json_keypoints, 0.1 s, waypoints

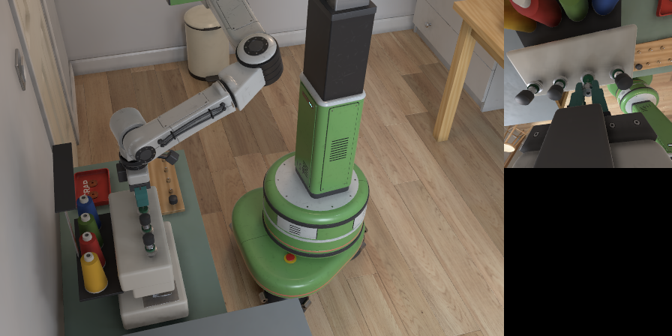R 612 387 1016, 0 0 -100, -8 -100 0, 17. Base. Camera 709 1486 2128, -24 -69 -69, -94 33 0
{"arm": {"points": [612.0, 387.2, 1135.6, 613.4, 405.6, 1015.5, 610.3, 368.7, 1015.6]}, "base": [0.0, 0.0, 0.000]}

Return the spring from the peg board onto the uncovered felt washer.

{"arm": {"points": [611.8, 387.0, 1113.3, 613.3, 402.1, 993.2, 610.5, 371.1, 993.3]}, "base": [0.4, -0.1, 0.000]}
